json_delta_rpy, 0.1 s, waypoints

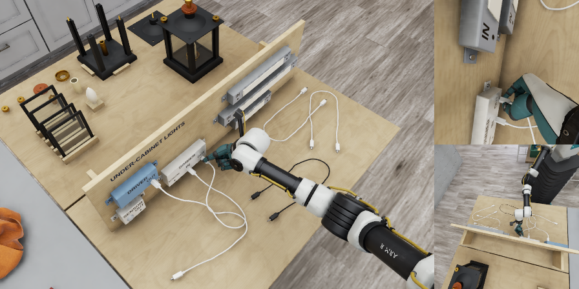R 543 -609 62, 86 26 -43, -24 -54 -80, 0, tips 10 39 122, 15 61 125, 7 46 63, -10 43 55, -22 42 51. Base. Camera 357 -1 1058, 14 -55 -82, -97 -23 0

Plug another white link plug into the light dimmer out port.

{"arm": {"position": {"x": 13.1, "y": 3.9, "z": 7.2}, "rotation": {"roll": -0.2, "pitch": -1.3, "yaw": 0.3}, "thumb": {"thumb_x": 8.8, "thumb_y": 29.6, "thumb_z": -15.6}, "index": {"index_x": 8.4, "index_y": -37.5, "index_z": -20.5}, "middle": {"middle_x": -0.1, "middle_y": -0.5, "middle_z": -0.5}, "ring": {"ring_x": -0.2, "ring_y": -0.2, "ring_z": 0.0}, "little": {"little_x": 0.5, "little_y": -0.2, "little_z": 0.2}}, "base": {"forward": 0.2, "left": 0.0, "turn_left": 0.0}}
